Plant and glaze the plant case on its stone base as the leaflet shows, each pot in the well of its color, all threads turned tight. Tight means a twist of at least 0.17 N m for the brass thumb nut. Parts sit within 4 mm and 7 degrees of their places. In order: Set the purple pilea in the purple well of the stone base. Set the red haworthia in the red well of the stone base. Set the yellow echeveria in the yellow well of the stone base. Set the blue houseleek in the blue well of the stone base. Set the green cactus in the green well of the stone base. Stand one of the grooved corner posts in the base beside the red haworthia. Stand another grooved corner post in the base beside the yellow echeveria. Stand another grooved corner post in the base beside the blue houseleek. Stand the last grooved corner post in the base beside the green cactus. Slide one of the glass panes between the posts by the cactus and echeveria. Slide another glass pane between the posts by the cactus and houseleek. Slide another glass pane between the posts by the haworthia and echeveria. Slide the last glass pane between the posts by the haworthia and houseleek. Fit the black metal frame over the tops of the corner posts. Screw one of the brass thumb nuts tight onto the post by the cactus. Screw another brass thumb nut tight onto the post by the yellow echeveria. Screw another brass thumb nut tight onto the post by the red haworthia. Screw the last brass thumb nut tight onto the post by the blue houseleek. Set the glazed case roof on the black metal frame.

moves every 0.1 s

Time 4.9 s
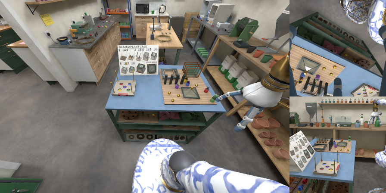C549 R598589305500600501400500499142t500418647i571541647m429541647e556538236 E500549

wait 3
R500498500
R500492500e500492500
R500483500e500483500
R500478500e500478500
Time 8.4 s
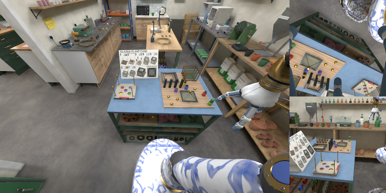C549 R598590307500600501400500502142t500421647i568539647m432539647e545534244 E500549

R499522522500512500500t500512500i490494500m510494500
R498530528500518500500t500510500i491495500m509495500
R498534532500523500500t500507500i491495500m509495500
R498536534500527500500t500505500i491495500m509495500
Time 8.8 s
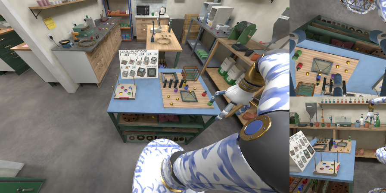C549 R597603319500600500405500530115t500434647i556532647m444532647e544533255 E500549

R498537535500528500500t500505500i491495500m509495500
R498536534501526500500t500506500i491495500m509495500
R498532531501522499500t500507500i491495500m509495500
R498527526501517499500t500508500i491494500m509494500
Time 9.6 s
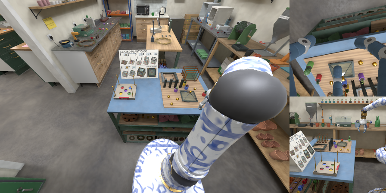C549 R596623337500600500427500568069t500451647i534520647m466520647e544535279 E500549

R500500500500500500500t500511500i495497500m505497500
Rt500512499i496498499m504498499
Rt500512500
Rt500504499i492495498m508495498 B503501500
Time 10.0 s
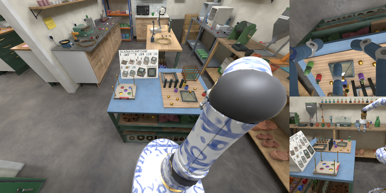C549 R596623337500600500427500568052t500465647i529517646m471517646e544535279 E500549

Rt500499500i499500500m501500500 B509504499
Rt500502500i499499500m501500500 B516507498
Rt500511498i492496498m508496498 B524510498
Rt500503500i501501500m499501500 B530512498
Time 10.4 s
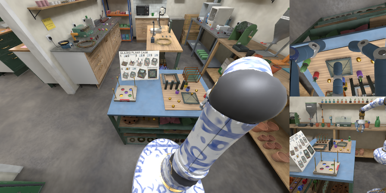C549 R596623337500600501427500568041t500470646i524514645m476514645e545535278 E500549

B536514497
Rt500497501 B540516496
Rm497501501 B543518496
B544519497
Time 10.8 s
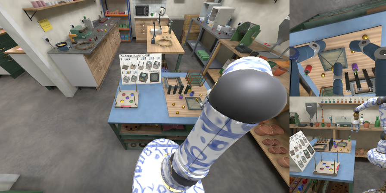C549 R596623337500600500427500568048t500468646i527516646m472516646e545535276 E500549

Ri501500501 B544518497
B542517496
B539516496
B535514497
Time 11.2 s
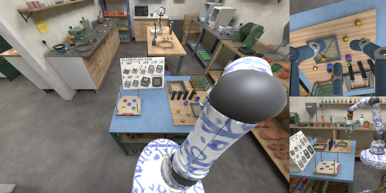C549 R596623337500600500427500568049t500468647i528516647m472516647e545535277 E500549

B529511498
B522509498
B514506499
B506503500
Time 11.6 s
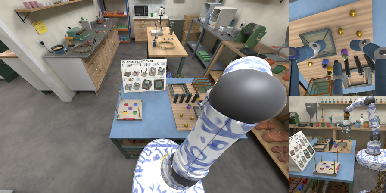C549 R596623337500600500427500568049t500468647i528516647m472516647e545535278 E500549

hold
hold
hold
hold
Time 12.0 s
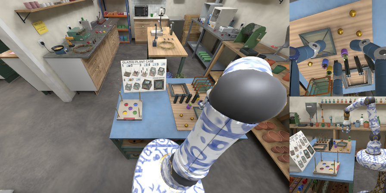C549 R596623337500600500427500568049t500468647i528516647m472516647e545535279 E500549

R500505506500503500500
R500511514500507500500
R499519525500513500500
R499525532500520500500
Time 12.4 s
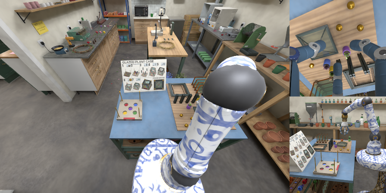C549 R595629345500600500438500578049t500468647i528516647m472516647e545537286 E500549

R499529537500525500500
R499531539500528500500
R499532540500529499500
R499531539501528499500
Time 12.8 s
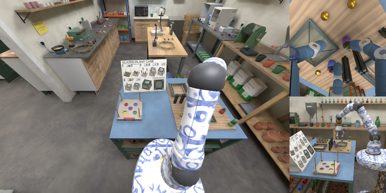C549 R595643361500600499474501596049t500468647i528516647m472516647e544546305 E500549

R499529533501523499500
R500527525501518500500
R500521514501511500500
R500515505
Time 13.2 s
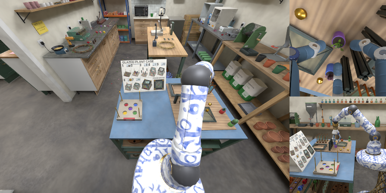C549 R594653370500600499496501600049t500468647i528516647m472516647e545555316 E500549

R500507501501501500500
hold
hold
hold
R501508501
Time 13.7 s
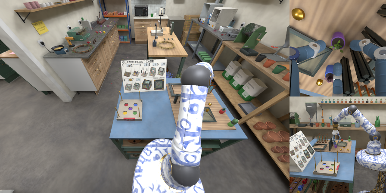C549 R595654371500600500497500600049t500468647i528516647m472516647e545555317 E500549

R501517502e499509510
R501525502e500512512
R500527501
R500523500
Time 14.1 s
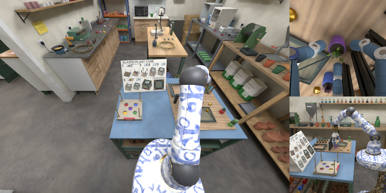C549 R595664371500600500497500600049t500468647i528516647m472516647e546560322 E500549

R500516499
R500508499
R500502500
hold
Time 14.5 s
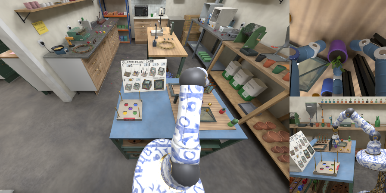C549 R595668371500600500497500600049t500468647i528516647m472516647e546561323 E500549

hold
Rt500505500i495497500m504498500
hold
Rt500505500i495497500m504498500
Rt500505500i495497500m504498500
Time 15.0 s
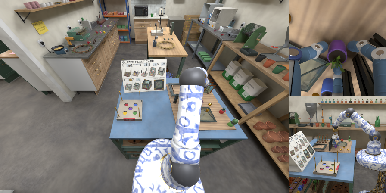C549 R595668371500600500497500600040t500473646i524514647m475514647e546561323 E500549

Rt500505500i495497500m504498500
Rt500505500i495497500m504498500
Rt500505500i495497500m504497500
Rt500499500i499500499m504497500
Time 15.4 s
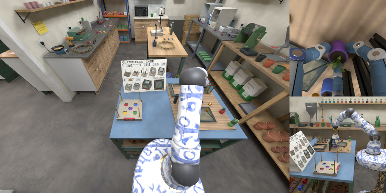C549 R595668371500600500497500600031t500477647i520512648m479512647e546561323 E500549

Rt500503499i495497498m503498499
Rt500507497i491494495m508496496
Rt500509497i489494496m509496496
Rt500508497
R500497500i490494496
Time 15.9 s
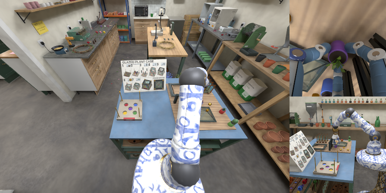C549 R595668371500600500496500600029t500478647i519511647m480512647e546561323 E500549

R500491500m508495496
R498482500
R496472500500498500500
R487467499500495500500
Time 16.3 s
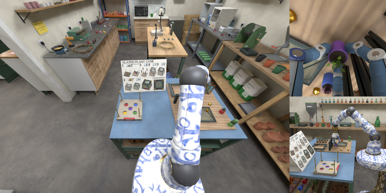C549 R594661371500600500495500600029t500478647i519511647m480511646e545558320 E500549

R475467499500493500500t500508496i489493494m510495495
R463473498499492500500t500509496i487492493m511494495
R455480498499491500500t500510496i487491493m512494495
R450486498500490500500i487492494
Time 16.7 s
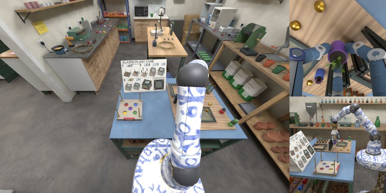C549 R579649371500600500484500599029t500478646i519511647m480511646e537550311 E500549

R449490498500489500500e478488482
R449493498499488500500
R448496498499488500500
R448497497500488501500
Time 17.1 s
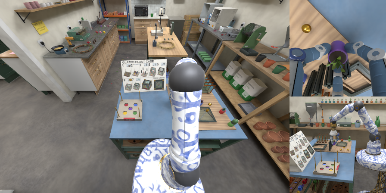C549 R557646369501600500467500594029t500478646i519511647m480512646e529545303 E500549

R448497498500487501500
R449497498499487500500
R449498498499487500500
R448498498500487501500
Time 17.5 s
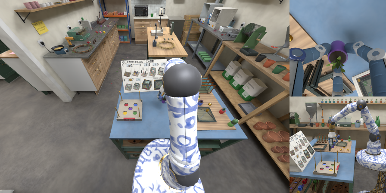C549 R534645368501600500449501586029t500478646i519511647m480512646e523543298 E500549

R448497498500487501500e485500493
R448497498500487501500e483501494
R448497498500487500500
R449498498500487500500
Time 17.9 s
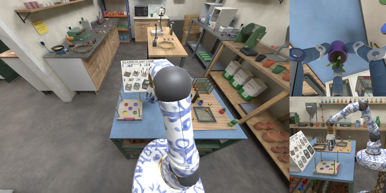C549 R511644367501600500434501575029t500478646i519511647m480512646e517543295 E500549

R449499498500488501500
R449501498500489501500
R449503498500489501500
R449508498500489501500
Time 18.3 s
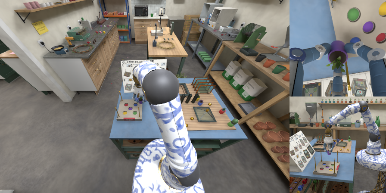C549 R489645366501600500421501562029t500478646i519511647m480512646e509546296 E500549

R451513498500490501500
R459520498500492500500
R470526499500494500500
R482526500501495501500e485513507
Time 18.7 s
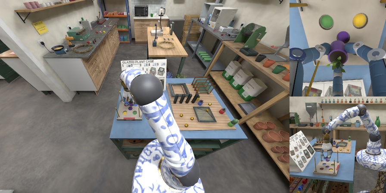C549 R471653365501600499414501552029t500478646i519511647m480512646e501553300 E500549

R493520500
R499511499500499501500
R501505500
R501501500
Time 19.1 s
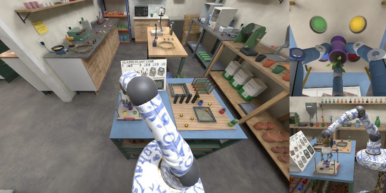C549 R469659365500600500413500549029t500478646i519511647m480512646e498555301 E500549

hold
hold
hold
R500500500i488491494m511493495
R500502500
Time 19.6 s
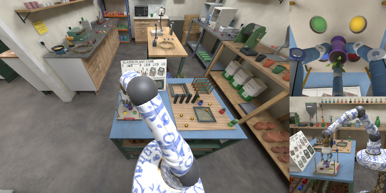C549 R469659365500600500413500549029t500478646i519511647m480512646e498555301 E500549

R500504501
R499505501
R499505501499500500500
R500505500
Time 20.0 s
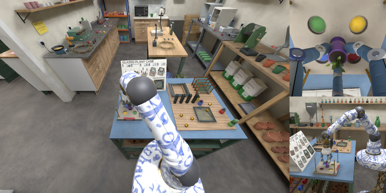C549 R469661365500600499413500549029t500478646i519511647m480511646e498556302 E500549

R500506500
R500506500
R500505500
R501505500
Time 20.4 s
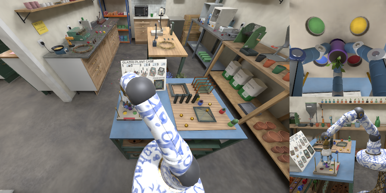C549 R469664365500600499413501549029t500478646i519511647m480511646e497557303 E500549

R501505500
R500505500
R500505500
R500505500
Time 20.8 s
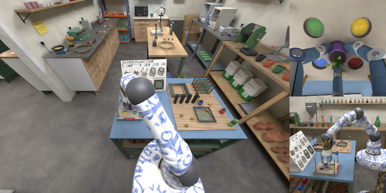C549 R469666365500600499413501549029t500478646i519511647m480511646e497558304 E500549

R500505500
hold
R500499500
hold
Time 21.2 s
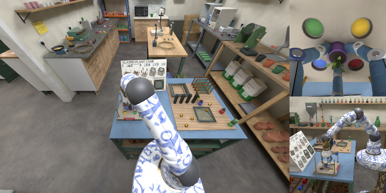C549 R469667365500600499413501549029t500478646i519510647m480511646e496559305 E500549

R500500500
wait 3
Rt500508497i490494496m508495497
R501499500t500503499i497498499m503498499
Rt500499500i501500500m499500500
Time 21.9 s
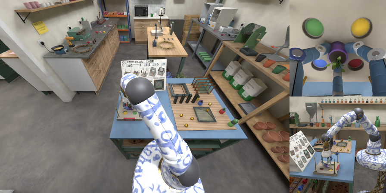C549 R469667365500600499413501549029t500478647i519511647m480512646e497559304 E500549

R500497500t500499500i501500500m499501500
R500490500t500498500i501501500m498501500
R501480500t500498500i502501500
R506468500500503500500t500494500i506503500m495503500
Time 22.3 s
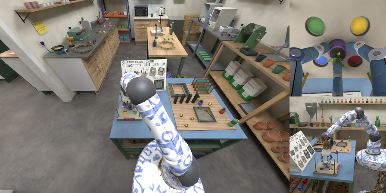C549 R469663365500600499413501549034t500475647i521512647m478513646e498557303 E500549

R513460500500506500500t500492500i507504499m494504500
R525461499500507500500m495503500
R536468498500508499500
R545477498499510499500
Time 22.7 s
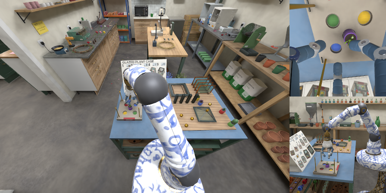C549 R479647365500600499418500558048t500468647i528515646m472516647e506548297 E500549

R549485498499510499500
R552492498499511499500
R553496497500511499500
R553499498500512499500e514493495
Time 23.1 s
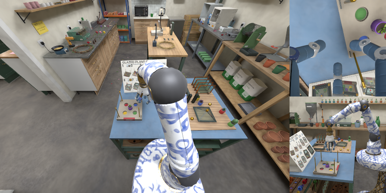C549 R501643364500600499429501570049t500467647i528516646m472516647e516543294 E500549

R552501498500512498500
R552502498499512498500
R553502498499513499500
R553502498500513499500
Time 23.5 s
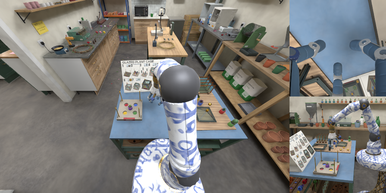C549 R524643364501600498443502582049t500467647i528516646m472516647e521541294 E500549

R552503498500513498500
R552503498500513498500
R552502498500514499500
R552502498500514499500
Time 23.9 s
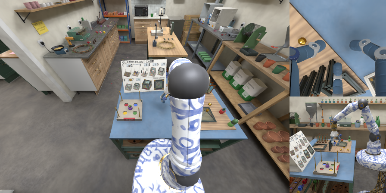C549 R547645363502600498461503592049t500467647i528516646m472516647e527541296 E500549

R552502498500514498500e509505512
R552502498500514498500e509506514
R552502498500514499500e512507515
R552502498501513499500e515508516
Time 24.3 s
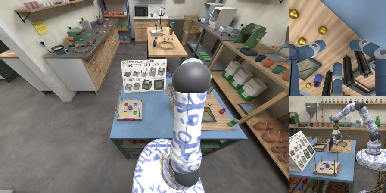C549 R570646362503600497481503598049t500467647i528516646m472516647e532544302 E500549

R553503498501513498500
R552503498501514498500
R553502498500514498500
R553502498500513499500
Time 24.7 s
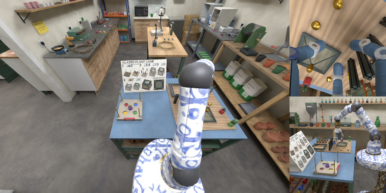C549 R593647362504600497502503600049t500467647i528516646m472516647e540549310 E500549

R553502499501513499500
R553502498501512498500
R552502498501512498500
R552503498501512498500e529522515
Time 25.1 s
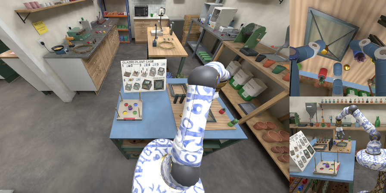C549 R613648361505600497518503598049t500467647i528516646m472516647e552556317 E500549

R553503498501511499500e531524514
R553502498501510499500e535525510
R554502497501510498500
R553502497501510498500
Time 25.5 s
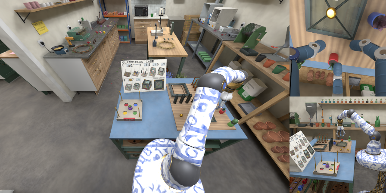C549 R639649360505600496536502593049t500467647i528516646m472516647e568568322 E500549

R551502498501509499500
R543505499501507499500
R534508499501505499500
R519510499501503499500
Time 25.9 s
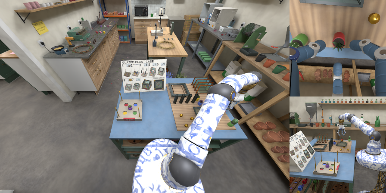C549 R658651360505600496546501589049t500467647i528516646m472516647e584581321 E500549

R508511500501502499500
R502507500
R500503500
hold
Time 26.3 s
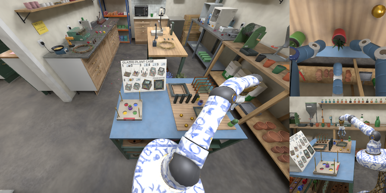C549 R660654359506600497547500588049t500467647i528516646m472516647e586583321 E500549

hold
hold
hold
R500508501
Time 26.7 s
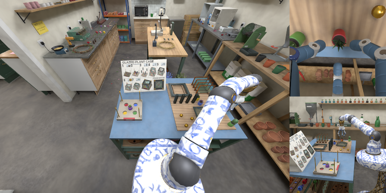C549 R660654360506600497547500588049t500467647i528516646m472516647e586583321 E500549

R500517502
R500525501
R499528500
R500524500
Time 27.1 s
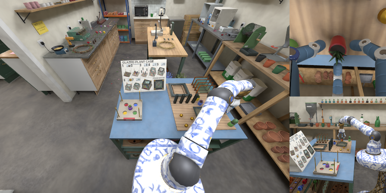C549 R660665360506600497547500588049t500467647i528516646m472516647e586586322 E500549

R500517500
R500508499
R500502500
hold
hold
